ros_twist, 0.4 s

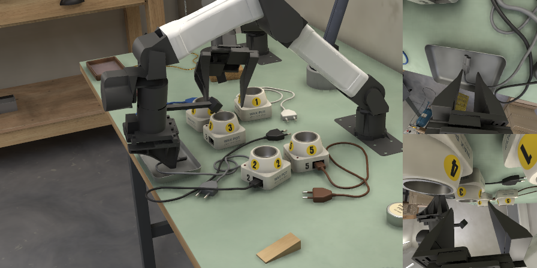R 340 159 881, 25 75 -61, -97 19 -16, 75. L 496 252 823, 7 -22 -97, 11 97 -21, 30. Camera 801 1421 1470, -27 -85 -44, -94 34 -7

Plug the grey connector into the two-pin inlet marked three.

right_twist: {linear: {x: 0.000, y: 0.000, z: 0.000}, angular: {x: 0.00, y: 0.00, z: 0.00}}
right_gripper: {position: 0.075}
left_twist: {linear: {x: 0.000, y: 0.013, z: 0.004}, angular: {x: 0.33, y: 0.13, z: 0.09}}
left_gripper: {position: 0.030}
